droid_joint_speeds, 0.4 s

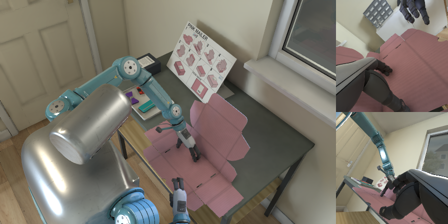R joints -25 12 0 120 105 -49 -77, 316 -89 51, 32 76 -56, 54 34 77, 50, tips 15 14 124, 21 79 125, 4 79 125. L joints 109 12 -144 86 6 13 88, 491 31 16, 2 -3 -100, -16 99 -3, 95, tips 15 8 124, 21 -103 125, 5 -100 125. Torso joints 284. Base. Camera -59 -551 1173, 41 54 -74, 79 -61 0

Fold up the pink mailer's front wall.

[0.18, 0.02, -0.22, -0.36, 0.15, 0.14, -0.31, 0.48, 0.000, 0.000, 0.000, 0.000, 0.000, 0.000, 0.000, 0.000, 0.000, -0.01, 0.00, 0.00, -0.01, 0.00, 0.00, 0.00, 0.00, 0.000, 0.003, -0.002, 0.000, 0.000, 0.000, -0.002, -0.008, -0.002, 0.002, 0.000, 0.000, 0.000]
